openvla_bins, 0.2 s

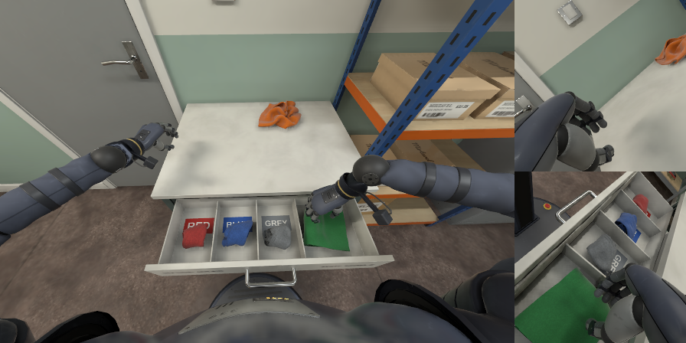R 219 147 555, 28 57 77, -95 26 16, 33, tips 15 23 125, 21 71 125, 4 71 125, -12 71 121, -27 73 109. L -316 -115 641, 17 7 98, -24 97 -3, 27, tips 15 -26 125, 21 -67 126, 4 -68 125, -12 -68 121, -27 -70 109. Base. Head -5 52. Camera 1310, 0 -62 -79

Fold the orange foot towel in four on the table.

126 123 122 128 127 133 87 128 128 128 128 128 128 128 128 128 128 128 128 128 128 128 128 128 128 128 128 128 70 128 128 128 128 128 128 128 128 128 128 128 128 128 128 128 128 128 128 128 128
